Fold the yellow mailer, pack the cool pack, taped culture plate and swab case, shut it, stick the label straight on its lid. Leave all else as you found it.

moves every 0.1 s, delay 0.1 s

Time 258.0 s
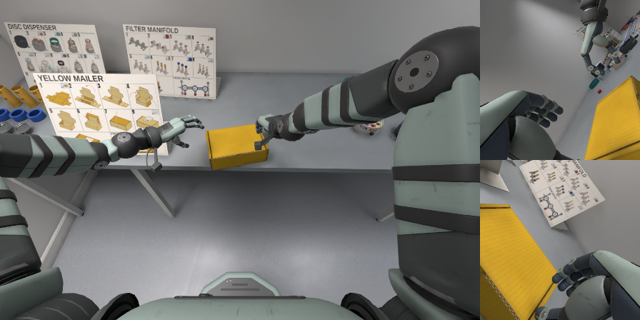C555 R518627367494599516467483593033t513516604i518562605m503562605r489563602e553530298 L459624362547579538438561450069t513501604i518420605m503420605r489420602e396555291 E500555

R548480514509495503500
R531487508506496502500
hold
hold
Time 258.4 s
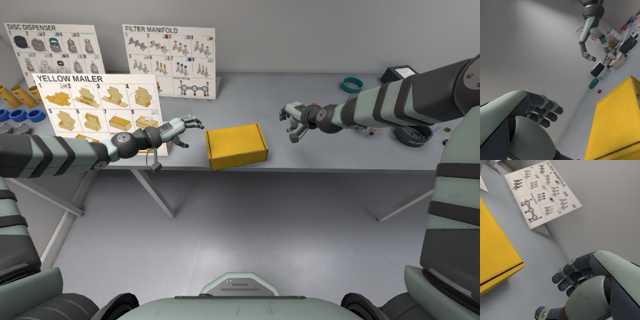C555 R537620373488596527462471588033t513516604i518562605m503562605r489563602e569529294 L459624362547580538438561450069t513501604i518420605m503420605r489420602e395555291 E500555

hold
hold
R501499499
Rt500499500i500502501m500501500
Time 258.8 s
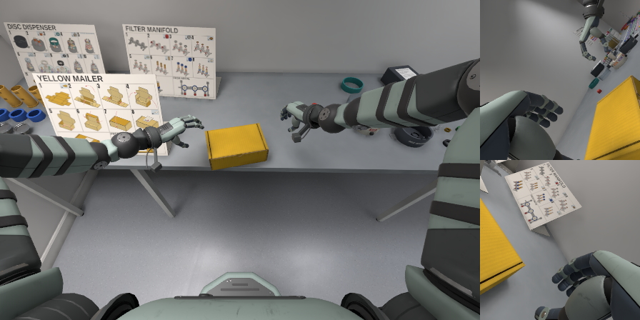C555 R537620373488596527462471588033t513516604i518562605m503562605r489563602e569529294 L459624362547580538438561450069t513501604i518420605m503420605r489420602e396555291 E500555

Rt500494501i501508502m500505501r501495498
Rt500484501i501514501m501513501r501481489
Rt500477499i502521499m501521500r502472472
Rt500479498i502519498m502522499r502477459
